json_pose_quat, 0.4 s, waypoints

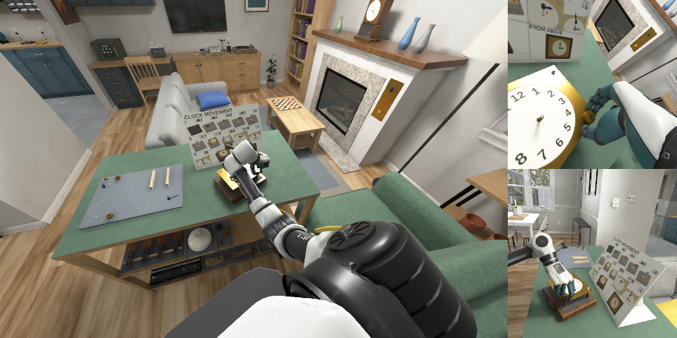R 514 -393 100, -1 0 -100, 37 -93 0, 30, tips 15 24 125, 24 69 125, 6 70 125, -10 40 63, -21 39 56. Base. Head -35 46. Camera 58 -50 698, 57 -40 -72, -58 -81 0
{"arm": {"position": [0.514, -0.393, 0.100], "rotation": [0.001, -0.983, -0.186, 0.002], "gripper": 0.030, "thumb": [0.015, 0.024, 0.125], "index": [0.024, 0.069, 0.125], "middle": [0.006, 0.070, 0.125], "ring": [-0.010, 0.040, 0.063], "little": [-0.021, 0.039, 0.056]}, "base": [0.000, 0.000, 0.000], "head": [-0.619, 0.800]}

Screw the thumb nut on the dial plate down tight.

{"arm": {"position": [0.515, -0.394, 0.101], "rotation": [0.001, -0.790, -0.613, 0.000], "gripper": 0.029, "index": [0.024, 0.069, 0.126], "ring": [-0.010, 0.040, 0.066], "little": [-0.021, 0.038, 0.058]}, "base": [0.000, 0.000, -0.001], "head": [-0.606, 0.801]}
